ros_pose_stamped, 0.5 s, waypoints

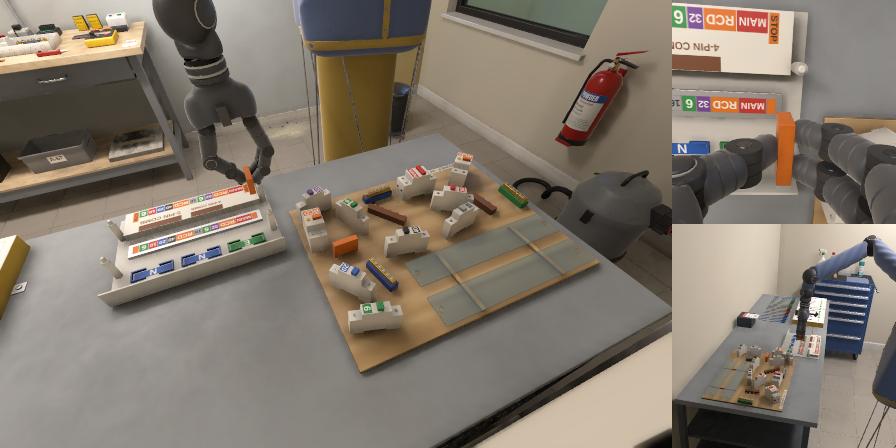R 691 -300 993, -1 6 -100, -33 94 6, 5, tips 0 -14 176, 15 14 178, -15 14 178. Base. Camera 1186 -135 1337, -70 1 -71, 5 100 -3
pose: {position: {x: 0.6914, y: -0.2997, z: 0.9929}, orientation: {x: -0.166, y: 0.986, z: 0.032, w: 0.002}}
gripper: {position: 0.0055}
thumb: {thumb_x: 0.0000, thumb_y: -0.0139, thumb_z: 0.1758}
index: {index_x: 0.0152, index_y: 0.0141, index_z: 0.1777}
middle: {middle_x: -0.0152, middle_y: 0.0141, middle_z: 0.1777}
base: {forward: 0.0000, left: 0.0000, turn_left: 0.000}

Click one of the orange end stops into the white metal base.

pose: {position: {x: 0.6857, y: -0.3085, z: 0.9672}, orientation: {x: -0.170, y: 0.985, z: 0.030, w: -0.002}}
gripper: {position: 0.0000}
thumb: {thumb_x: 0.0000, thumb_y: 0.0123, thumb_z: 0.1617}
index: {index_x: 0.0152, index_y: -0.0071, index_z: 0.1682}
middle: {middle_x: -0.0152, middle_y: -0.0072, middle_z: 0.1682}
base: {forward: -0.0001, left: 0.0001, turn_left: -0.001}
